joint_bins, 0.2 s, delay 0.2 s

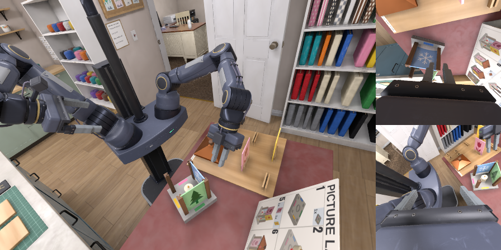R joints -9 -15 -25 103 20 103 96, 255 -240 402, -10 74 -66, 94 -15 -31, 110. L joints 15 62 58 73 -44 66 -51, 561 -6 175, -2 -49 -87, 100 -4 0, 22. Torso joints 580. Base. Camera 815 -276 663, -63 45 -63, 69 70 -18

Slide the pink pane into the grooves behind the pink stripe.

128 128 128 128 128 128 128 255 148 120 129 134 130 124 128 52 128 128 128 128
